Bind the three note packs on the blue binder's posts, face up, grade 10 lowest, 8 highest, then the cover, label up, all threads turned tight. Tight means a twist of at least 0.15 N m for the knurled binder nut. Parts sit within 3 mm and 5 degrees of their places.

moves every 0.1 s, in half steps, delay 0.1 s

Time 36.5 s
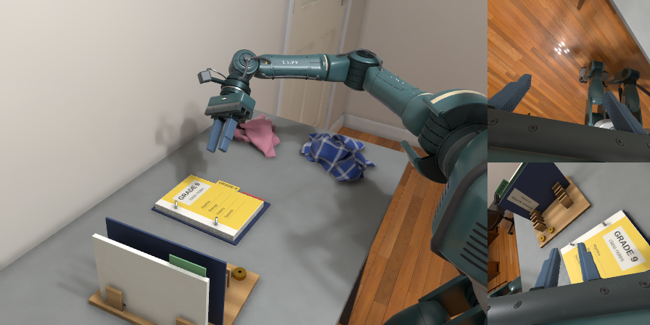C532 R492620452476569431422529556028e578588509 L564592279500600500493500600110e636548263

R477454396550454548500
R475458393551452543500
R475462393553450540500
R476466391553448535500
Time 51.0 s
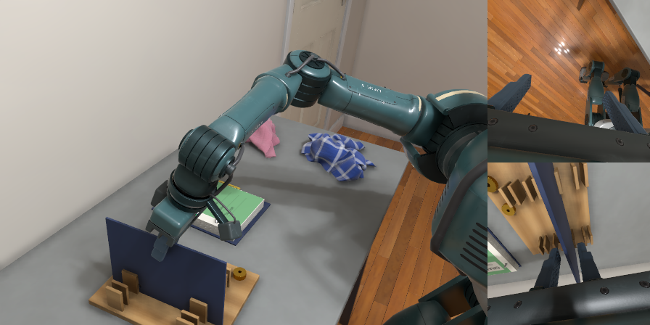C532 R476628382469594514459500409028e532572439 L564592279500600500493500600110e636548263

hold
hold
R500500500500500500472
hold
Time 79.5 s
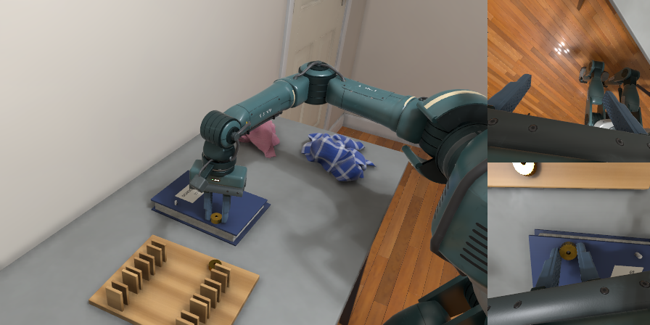C532 R496653435500600500408500539025e548592489 L564592279500600500493500600110e636548263

R501500498500620500500
R499500497500620500500
R499500497500620500500
R499500497500620500500
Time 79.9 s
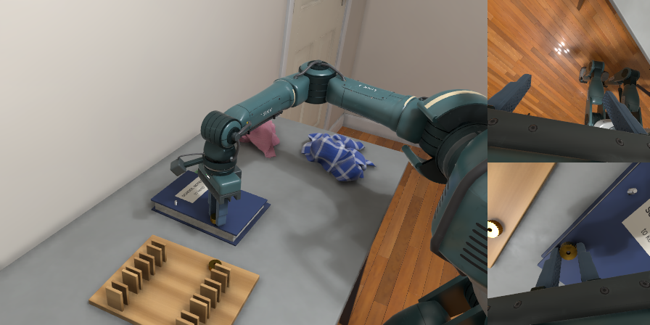C532 R496653435500600500473500596025e548592489 L564592279500600500493500600110e636548263

R499500497500620500500e502494501
R498500499500622500500
R498500499500622500500
R498500499500620500500
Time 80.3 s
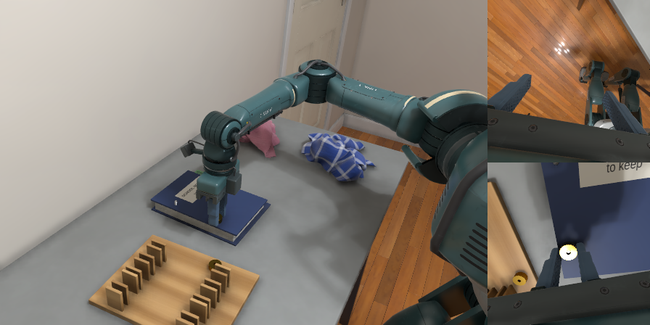C532 R496653434500600500558500581025e548591489 L564592279500600500493500600110e636548263

R498500499500620500500
R498500499500616500500
R498500499500596500500e500496500
R498500499500566500510
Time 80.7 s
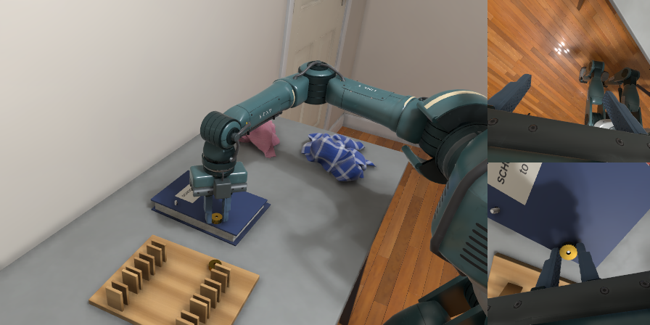C532 R496653434500600500600500509025e548591488 L564592279500600500493500600110e636548263

R500500500500512500507
R502502501500462500500
R502500501500420500500
R502500501500392500500
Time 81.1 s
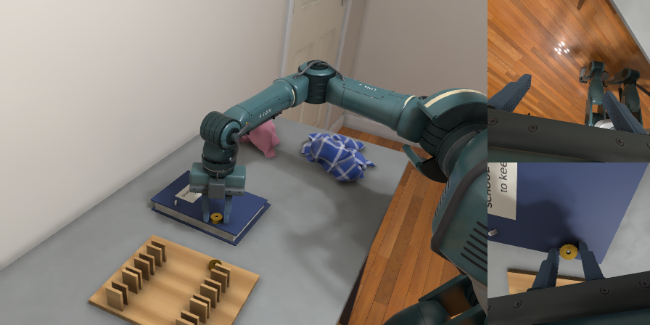C532 R496654434500600500599500511032e548591488 L564592279500600500493500600110e636548263

R500500500500382500500e500496500 Le499500502
R500500500500380500500
R500500500500380500500
R501500503500380500500
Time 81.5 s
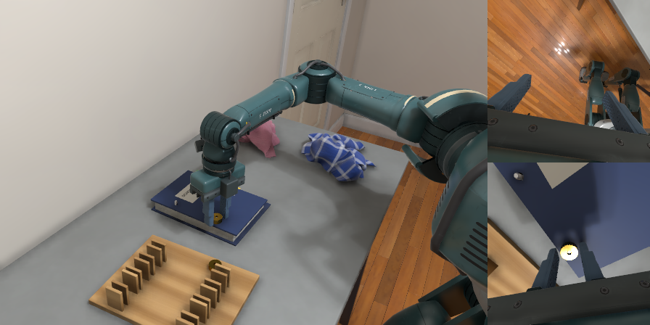C532 R496653434500600500555500583032e548591488 L564592279500600500493500600110e636548263

R501500503499380502500
R501500503499378502500e502496501
R500500500500378500500
R500500500500380500500
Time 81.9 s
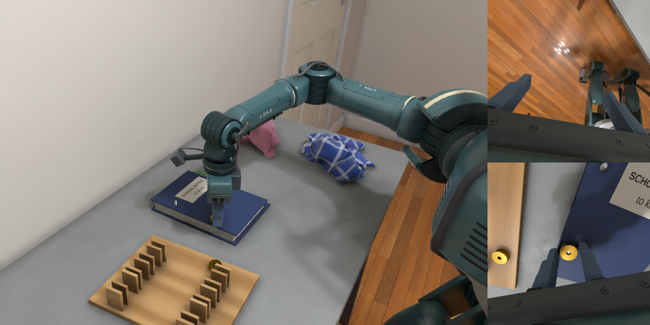C532 R496654435500600500469500595032e548591489 L564592279500600500493500600110e636548264

R499500502500380500500
R499500502500380500500
R497500501499380502500
R498500499499380502500e502494501
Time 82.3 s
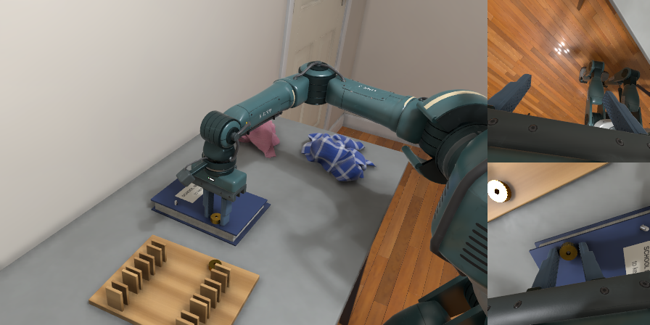C532 R496654435500600500407500536032e548592489 L564592279500600500493500600110e636548264

R500500500500380500500
R498500499500380500500
R498500499500380500500
R498500499500378500500
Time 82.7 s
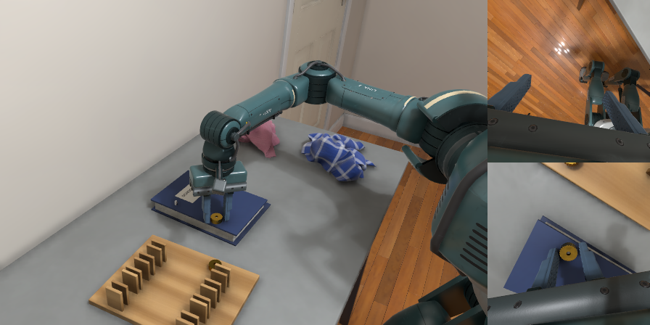C532 R495654435500600500413500450032e548592489 L564592279500600500493500600110e636548263

R500500500500378500500
R500500500500380500500e502496501
R500500500500380500500
R499500497500384500500
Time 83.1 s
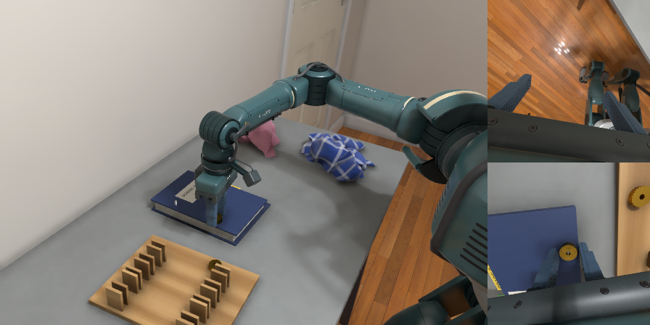C532 R495653435500600500485500401032e548592488 L564592279500600500493500600110e636548263

R499500497500404500500
R500500500500430500500
R500500500500462500500
hold
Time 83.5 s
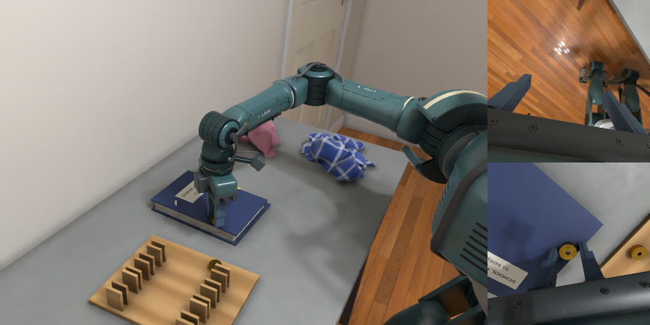C532 R495654434501600500548500412032e548592488 L564592279500600500493500600110e636548263

hold
hold
R500500500500526500490
R500500500500554500500
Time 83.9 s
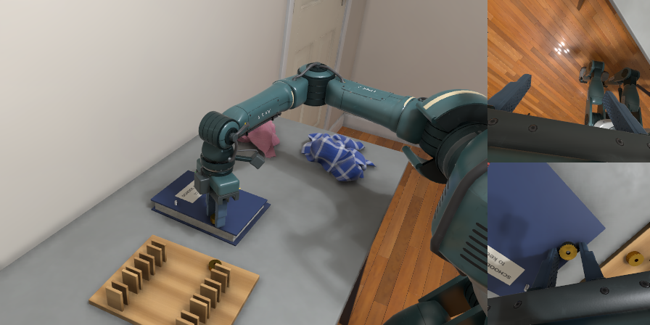C532 R495654434501600500546500411032e548593488 L564592279500600500493500600110e636548263

R501500503500584500500e502494501
R502500501500608500500
R502500501500618500500
R502500501500620500496
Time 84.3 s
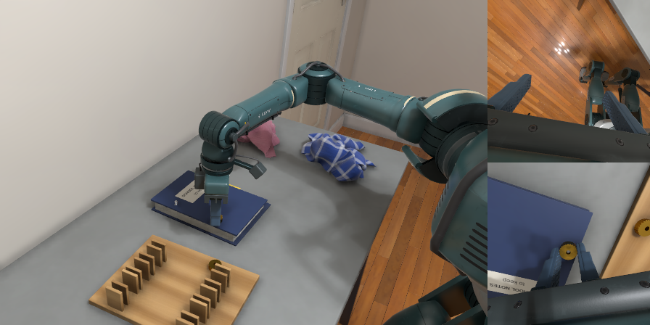C532 R495654435500600500481500402025e548592488 L564592279500600500493500600110e636548263

R502500501500620500500
R503500499500620500500e502496501
R503500499500620500500
R501500498500620500500
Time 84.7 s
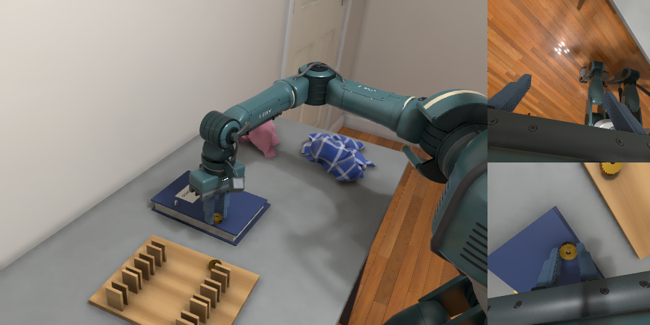C532 R496654435500600500412500453025e548592489 L564592279500600500493500600110e636548263

R501500498498620499500
R501500498498620499500e502496501
R501500498500622500500
R499500497500622500500
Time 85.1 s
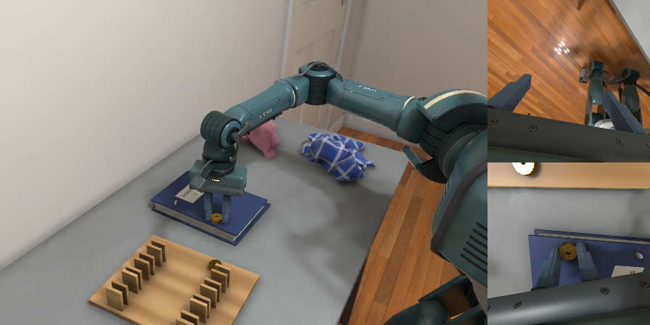C532 R496654435500600500408500539025e549592489 L564592279500600500493500600110e636548263

R499500497500620500500
R499500497500620500500
R499500497500620500500e498494496
R499500497500620500500
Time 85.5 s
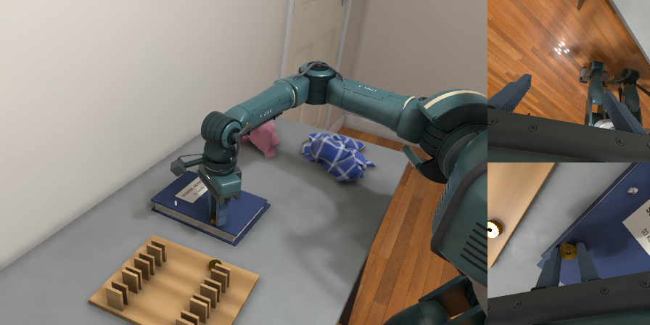C532 R496654435500600500473500596025e548591489 L564592279500600500493500600110e636548264

R498500499500620500500
R498500499500620500500
R498500499500622500500
R497500501500622500500e500496500
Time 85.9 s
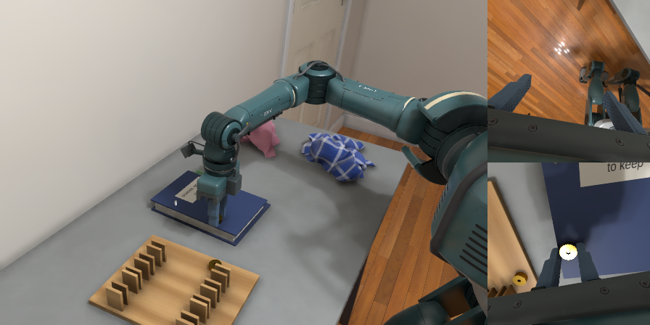C532 R496654434500600500558500582025e548592489 L564592279500600500493500600110e636548264

R497500501500620500500
R497500501500616500500
R499500502500596500500
R499500502500566500510
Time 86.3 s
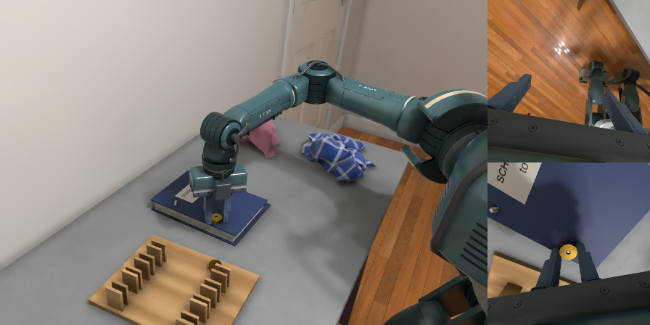C532 R496654434500600500600500509025e548591488 L564592279500600500493500600110e636548263

R499500502500514500507
R502500501500462500500
R502500501500418500500e502492501
R503500499500392500500
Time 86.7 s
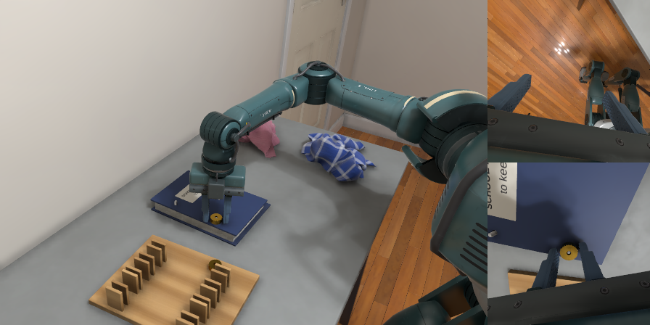C532 R496654434500600500599500511032e548591489 L564592279500600500493500600110e636548263

R501500498500382500500
R500502500500380500500
R501500503500380500500
R502500501500380500500
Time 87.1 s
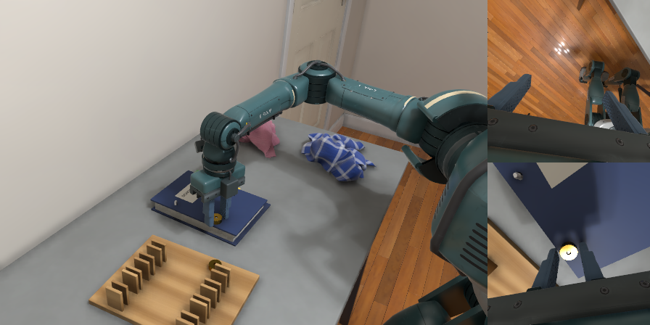C532 R496654434500600500555500583032e548592489 L564592279500600500493500600110e636548263

R500500500500380500500e502494501
R499500502499378502500
R499500502499378502500
R501500503500380500500
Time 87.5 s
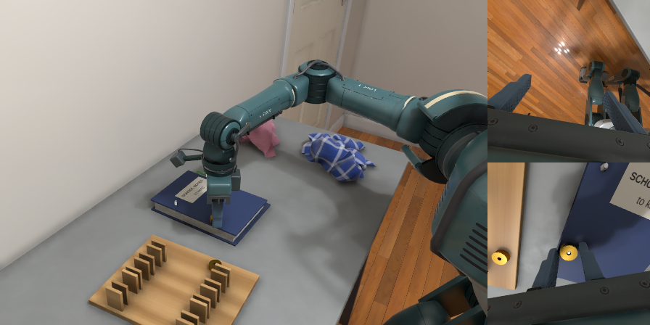C532 R496654435500600499469500595032e548591489 L564592279500600500493500600110e636548263

R500500500500380500500
R498500499500380500500
R497500501500380500500e502496501
R499500502500380500500
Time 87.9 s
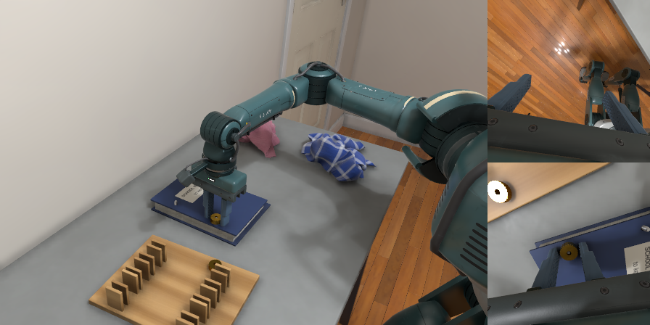C532 R496654435500600500407500536032e548592489 L564592279500600500493500600110e636548263

R500500500499380502500
R500500500500380500500
R498500499500380500500
R498500499500380500500e498496496
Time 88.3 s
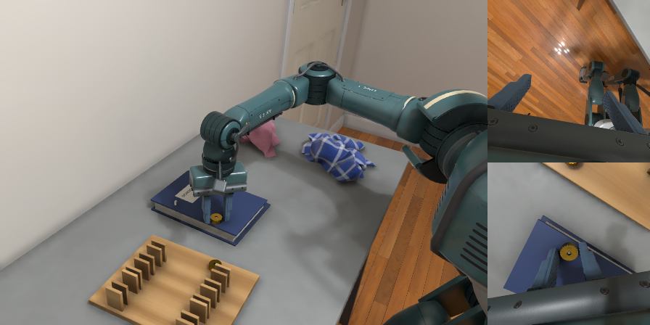C532 R496654435500600500413500450032e548592489 L564592279500600500493500600110e636548263

R498500499500380500500
R498500499500378500500
R501500498500378500500
R501500498500384500500
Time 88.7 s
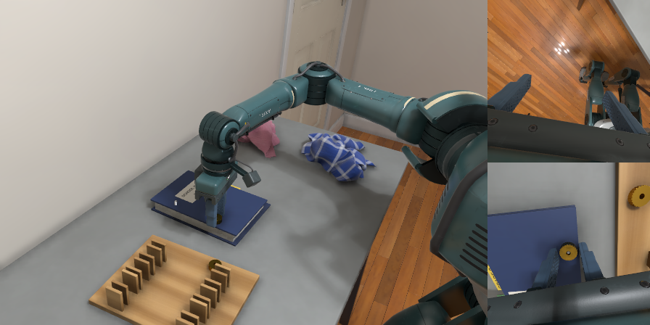C532 R495654435500600500485500401032e548592488 L564592279500600500493500600110e636548264

R500500500500406500500
R500500500500434500490e500496500
R500500500500486500500
R498500499500536500500
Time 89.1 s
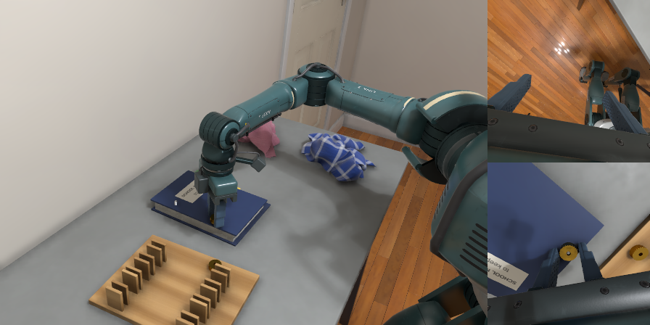C532 R495654434500600500544500410025e548592488 L564592279500600500493500600110e636548263

R500500500500576500500
R499500502500600500496
R499500502500610500500e502498501
R499500502500612500500
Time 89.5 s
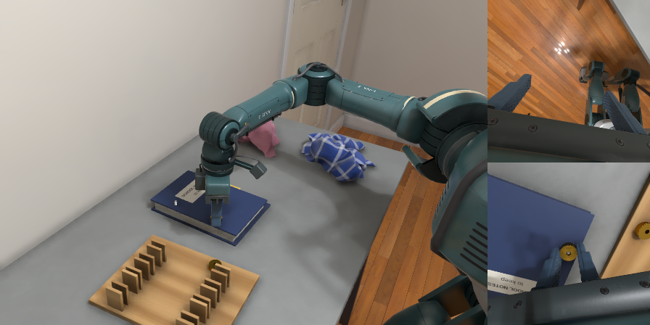C532 R495654435500600500486500401025e548592488 L564592279500600500493500600110e636548263

R499500502500612500500
R499500502500612500500
R501500503500614500500e502494501
R502500501500614500500
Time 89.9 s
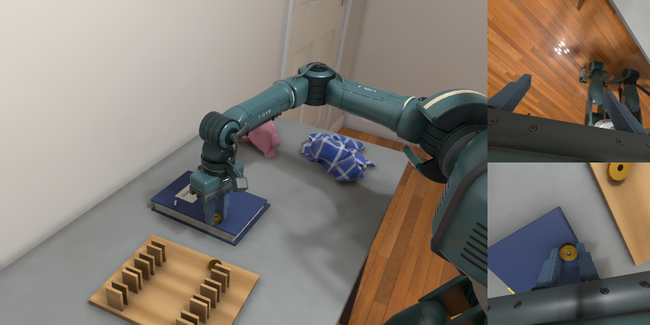C532 R496654435500600499412500453025e548592489 L564592279500600500493500600110e636548263

R502500501500612500500
R502500501500612500500
R502500501501612498500
R502500501501612498500e499494497
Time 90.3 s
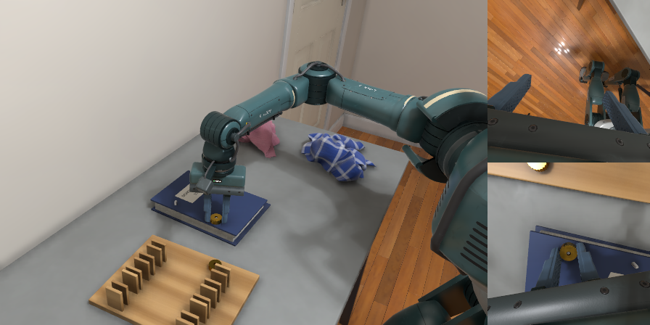C532 R496654435500600499403500524025e548592489 L564592279500600500493500600110e636548263

R502500501501612498500
R502500501500614500500
R503500499500614500500
R501500498501612498500
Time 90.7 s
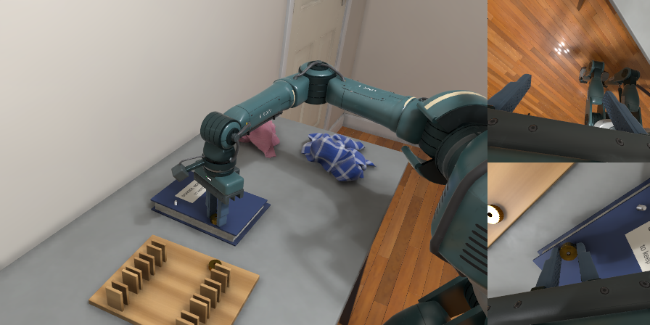C532 R496654435500600499453500588025e549592489 L564592279500600500493500600110e636548264

R501500498501612498500
R501500498500612500500e500496500
R501500498500612500500
R501500498500612500500
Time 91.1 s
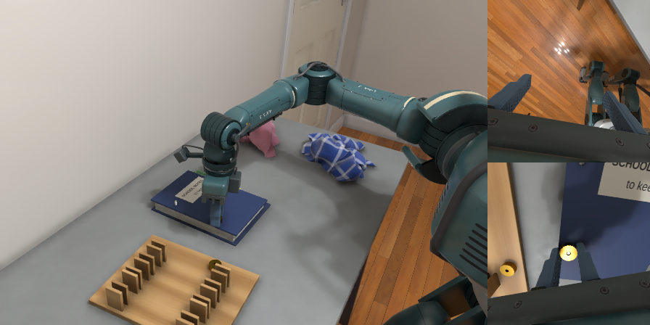C532 R496654435500600500533500594025e548591489 L564592279500600500493500600110e636548263

R498500499500614500500
R498500499500610500500e500498500
R498500499498590499500
R498500499498566499500
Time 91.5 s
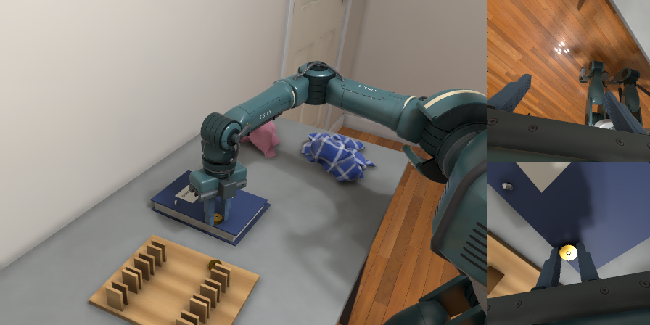C532 R496654434500600500591500542026e548591488 L564592279500600500493500600110e636547263

R500500500500536500500
R500500500500514500500
hold
R500500500500500500500
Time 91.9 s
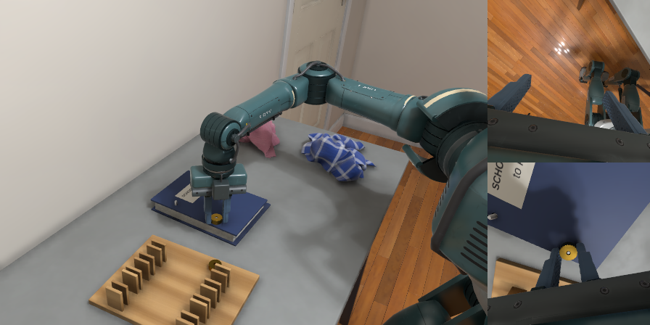C532 R496654434500600500598500520025e548592488 L564592279500600500493500600110e636548263

R500500500500502500500
R500500500500514500500
R500500500500532500500
R499500502500552500500
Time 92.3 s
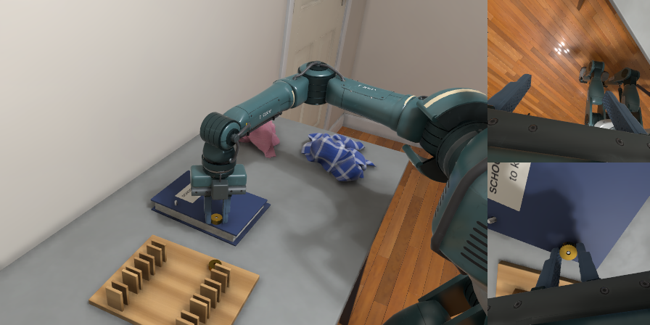C532 R496654434500600499600500508025e548592488 L564592279500600500493500600110e637548263

R499500502500564500500e498494499 Le499500502
R499500502500558500500
R498500499501542498500
R498500499500524500500
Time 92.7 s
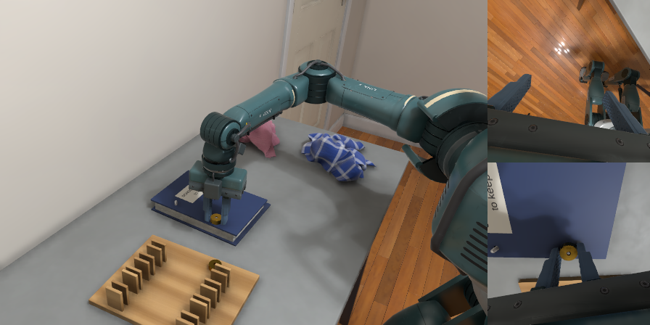C532 R496654434500600500595500469025e548591488 L564592279500600500493500600110e637548263

hold
R500500500
hold
R500500500500496500510
R500500500500478500508
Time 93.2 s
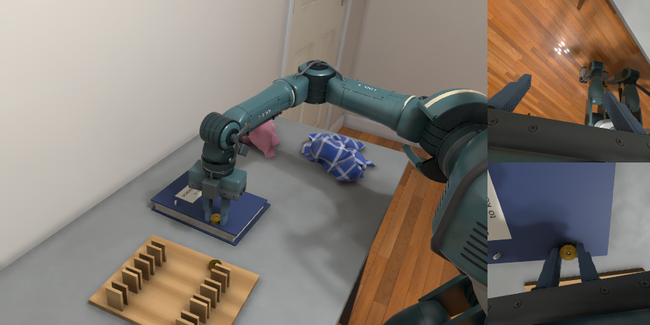C532 R496654434500600499594500466025e548591488 L564592279500600500493500600110e637548263

R500500500500456500500
R501500498500428500500
R503500499500408500500
R502500501500398500500
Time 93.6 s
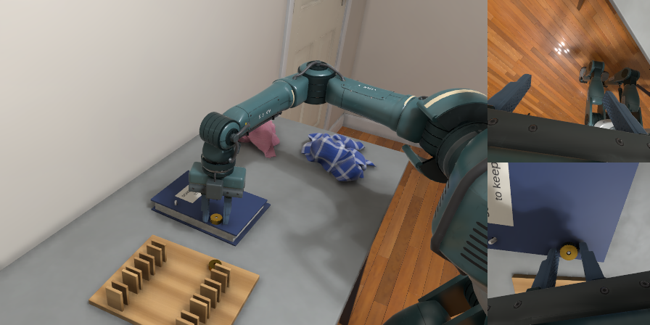C532 R496654434500600499600500506033e548592488 L564592279500600500493500600110e637548263

R501500503500396500500e502496501
R500500500499398502500
R500500500499398502500
R502502501500396500500
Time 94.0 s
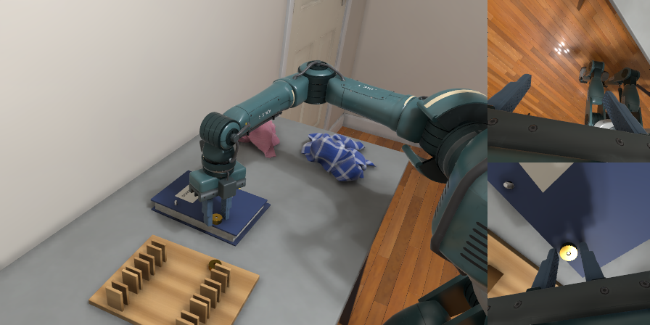C532 R496654434500600499568500573033e548592489 L564592279500600500493500600110e637548263

R501500503500400500500
R500500500500418500500
R500500500500444500489
R500500500500486500500
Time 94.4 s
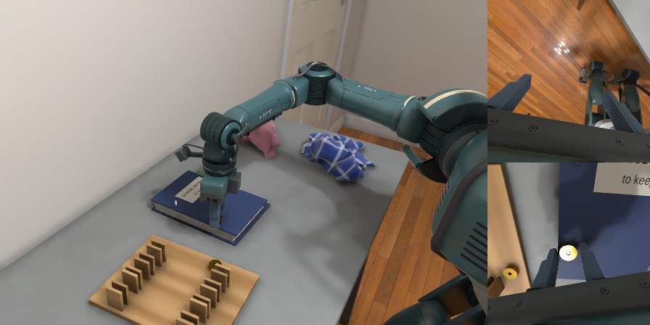C532 R496654434501600500509500600032e548592489 L564592279500600500493500600110e637548263

R500500500499528502500e502494501
R498500499499562502500
R498500499500580500500
R500500500501572498495
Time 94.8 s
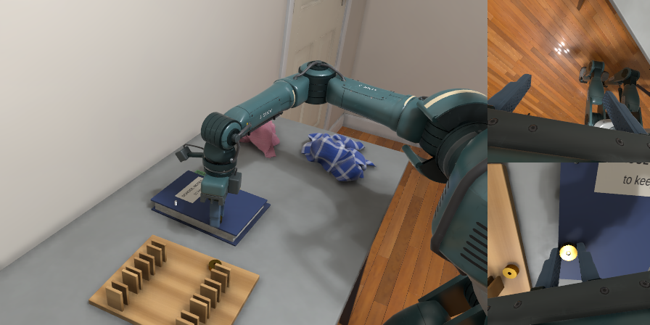C532 R496654434500600499534501594026e548592489 L564592279500600500493500600110e637548263

R501500498500554500500
R501500498500530500500
hold
hold
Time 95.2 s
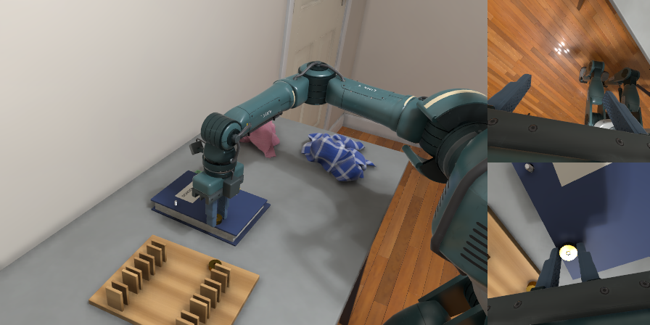C532 R496654434500600500562500578025e548592489 L564592279500600500493500600110e637548263

R500500500500516500500
R500500500500532500500
R500500500500538500500
R499500502500536500500
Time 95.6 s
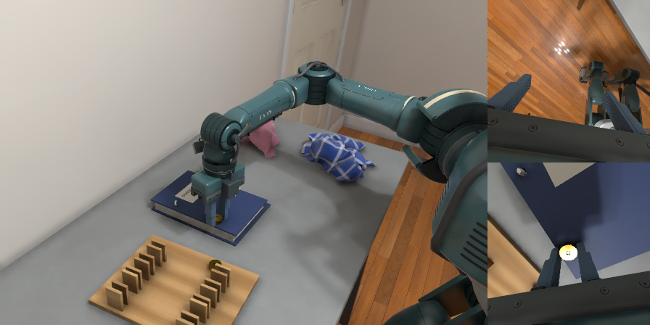C532 R496654434500600500573500568025e548592489 L564592279500600500493500600110e637548263

R499500502500522500500
R500500500500508500500
hold
hold
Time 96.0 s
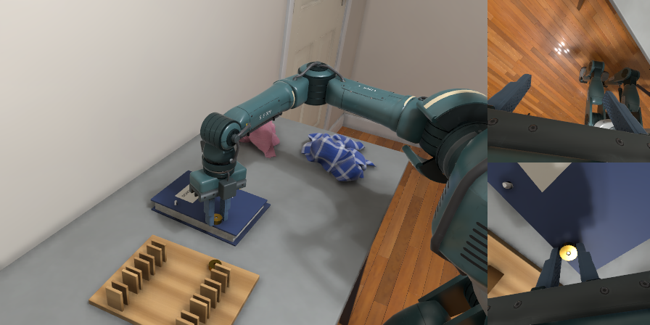C532 R496654434500600500582500558025e548592489 L564592279500600500493500600110e637548263

R500500500500516500500e498492499 Le499500502
R500500500500532500500
R500500500500538500500
R499500502500536500500
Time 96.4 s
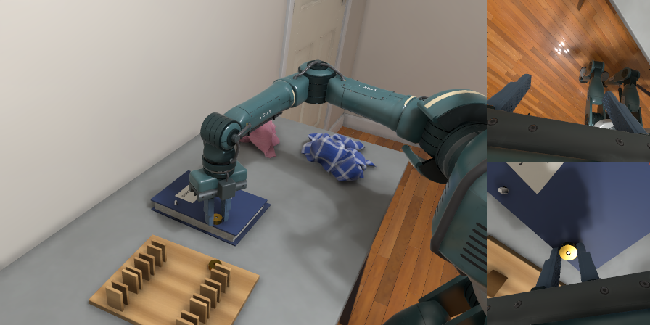C532 R496654434500600500591500542025e548591488 L564592279500600500493500600110e637548264

R500500500500524500500
R500500500
hold
hold
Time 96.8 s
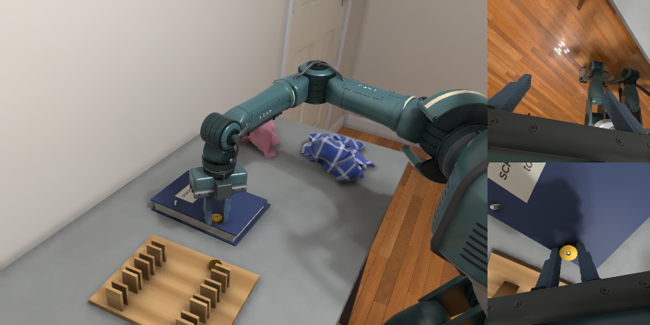C532 R496654434500600500594500533025e548591488 L564592279500600500493500600110e637548264

R500500500500516500500
R500500500500532500500
R500500500500538500500
R500500500500536500500
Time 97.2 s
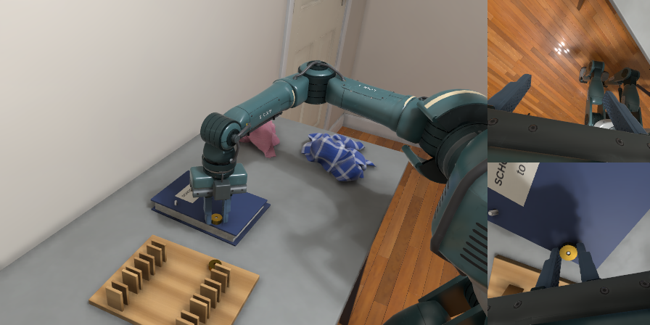C532 R496654434500600500598500518025e548591488 L564592279500600500493500600110e637548264

R500500500500522500500
hold
hold
R500500500500508500504
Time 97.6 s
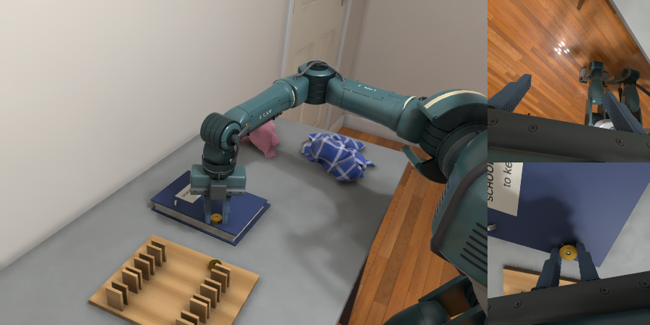C532 R496654434500600500600500506025e548591488 L564592279500600500493500600110e637548264

R500500500500514500500
R500500500500522500500
R499500502501530498500
R499500502501534498500
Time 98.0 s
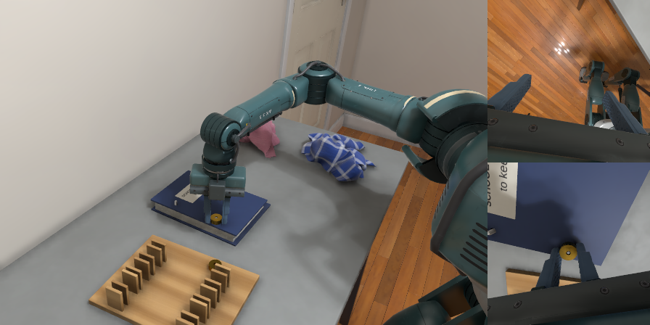C532 R496654434500600500600500494025e548592488 L564592279500600500493500600110e637548264

R500500500500534500500
R500500500499522502500
hold
R500500500500502500500
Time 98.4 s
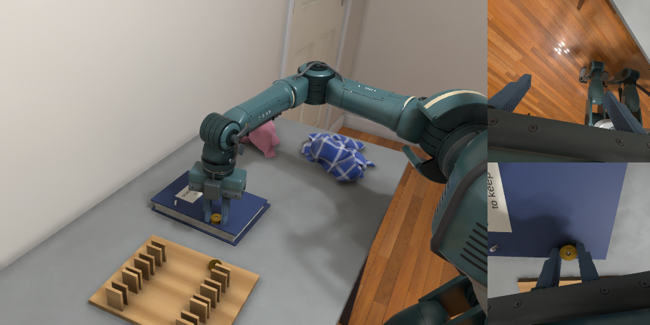C532 R496654434500600500597500476025e548592488 L564592279500600500493500600110e637548264

hold
R500500500500504500500
R500500500500514500500
R500500500500524500500
R500500500500528500500
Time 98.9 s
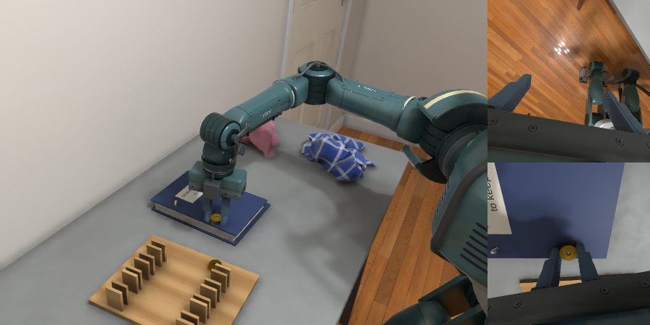C532 R496654434500600500595500469025e548592488 L564592279500600500493500600110e637548264

R500500500500528500500
R500500500500518500500
hold
hold
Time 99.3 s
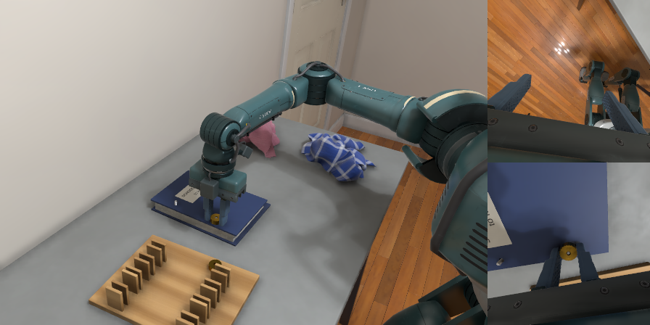C532 R496654434500600500589500455025e548592488 L564592279500600500493500600110e637548264

R500500500500502500520
hold
hold
hold
